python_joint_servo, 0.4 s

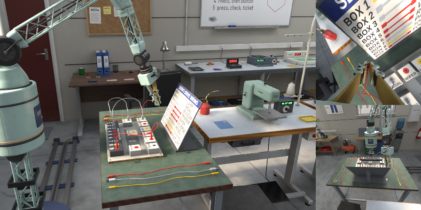R joints -17 55 106 -124 1 6, 860 248 959, 32 9 -94, -66 -70 -29, 9. Torso joints 346. Base. Camera 489 -1459 1556, 20 92 -34, 98 -21 0
arm.servo_j([-0.295, 0.963, 1.848, -2.172, 0.014, 0.105])
arm.gripper.move(0.009)
torso.move(0.346)
base.move(0.000, 0.000, 0.000)

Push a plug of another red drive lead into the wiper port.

arm.servo_j([-0.154, 0.949, 1.858, -2.112, -0.247, 0.155])
arm.gripper.move(0.000)
